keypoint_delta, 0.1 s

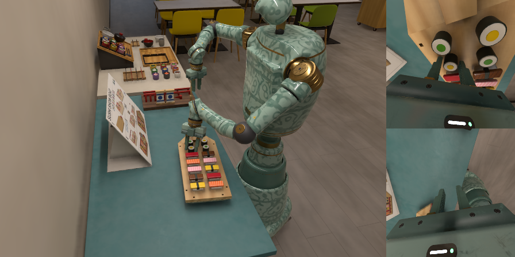R 27 738 1465, 1 100 1, 80 -2 60, 27. L 2 878 1090, -12 95 -29, 92 0 -38, 39. Base. Camera 1713, 1 57 82, 100 -1 0

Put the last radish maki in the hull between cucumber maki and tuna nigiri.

R503499502504501503497501498 L500500500506501497493500503 B500500500
